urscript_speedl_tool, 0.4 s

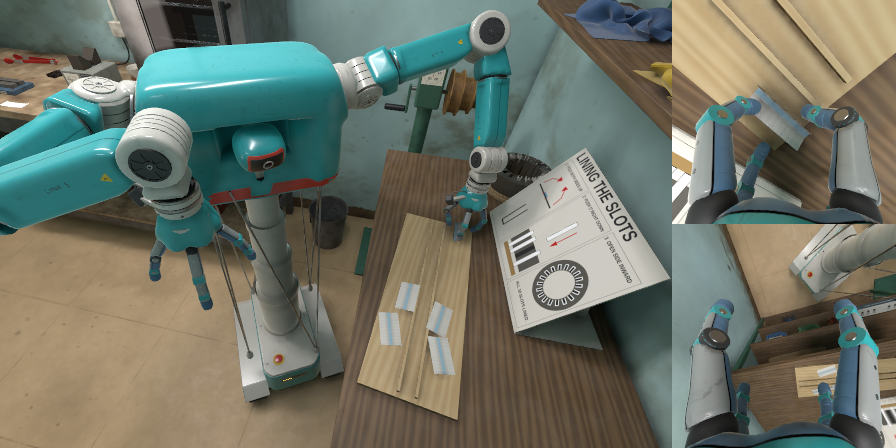R -196 421 322, 0 100 0, 95 0 31, 126, tips 0 -73 123, 72 0 123, 0 72 123, -72 0 123. L 393 677 680, -6 99 -13, -94 -1 35, 53, tips 0 33 123, 41 0 123, 0 -33 123, -96 0 108. Base. Camera 1605, 2 71 71, 100 -3 0

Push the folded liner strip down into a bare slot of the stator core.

speedl(in_tool([0.000, 0.000, 0.000, 0.00, 0.00, 0.00]), a=5) # right
rq_move(0) # right
set_thumb([0.000, 0.000, 0.000]) # right
set_index([0.000, 0.000, 0.000]) # right
set_middle([0.000, 0.000, 0.000]) # right
set_ring([0.000, 0.000, 0.000]) # right
speedl(in_tool([-0.034, 0.028, -0.008, -0.02, -0.42, -0.10]), a=5) # left
rq_move(147) # left
set_thumb([0.000, 0.000, 0.000]) # left
set_index([0.000, 0.000, 0.000]) # left
set_middle([0.000, 0.000, 0.000]) # left
set_ring([-0.003, 0.000, -0.005]) # left
set_base([0.000, 0.000, 0.000])
